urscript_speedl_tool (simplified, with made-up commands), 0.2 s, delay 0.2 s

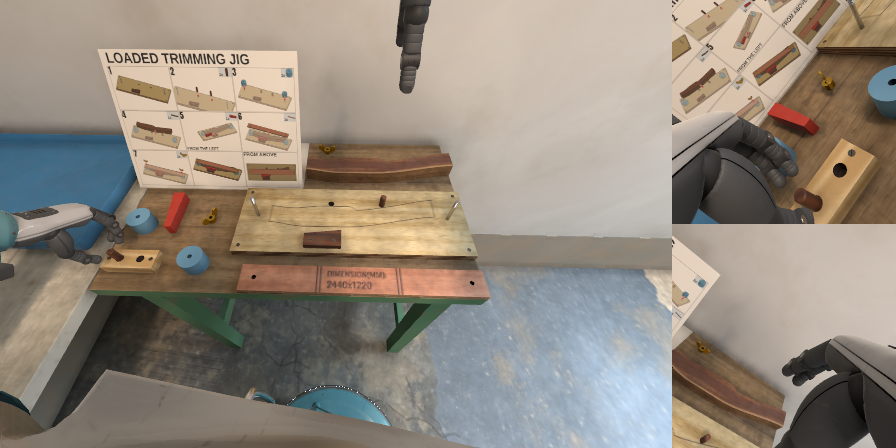R 84 133 333, 0 100 0, 17 0 99, 96, tips 15 -12 123, 24 105 124, 6 106 125. L -445 433 252, 0 100 0, -28 0 -96, 31, tips 15 -24 124, 24 -70 125, 6 -69 125. Base. Camera 488, 0 82 58, 100 0 0

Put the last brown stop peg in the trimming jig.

right: speedl(in_tool([0.000, 0.000, 0.000, 0.00, 0.00, 0.00]), a=5)
right: rq_move(0)
right: set_thumb([0.000, 0.000, 0.000])
right: set_index([0.000, 0.000, 0.000])
right: set_middle([0.000, 0.000, 0.000])
left: speedl(in_tool([-0.002, 0.001, 0.022, 0.00, 0.00, 0.00]), a=5)
left: rq_move(204)
left: set_thumb([0.000, -0.008, 0.000])
left: set_index([0.000, 0.013, 0.000])
left: set_middle([0.000, 0.014, 0.000])
set_base([0.000, 0.000, 0.00])
